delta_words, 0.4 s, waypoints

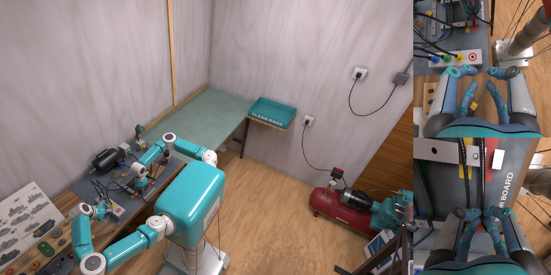R -383 1329 981, 0 100 0, 33 0 -94, 8, tips 0 -11 122, 12 0 122, 0 11 122, -11 0 121. L -503 1187 719, 26 82 51, 95 -32 4, 27, tips 0 21 122, 21 0 121, 0 -19 121, -19 0 121. Base. Camera 2226, 2 65 76, 100 -4 0

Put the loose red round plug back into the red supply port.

R left 1 tipaway 0 close 8t500509495i488500493m500486493r513500494 L left 71 down 69 away 8 tipaway 5 ccw 11 tipright 12 open 9t500504501i503500502m500495502r494500502 B500500500
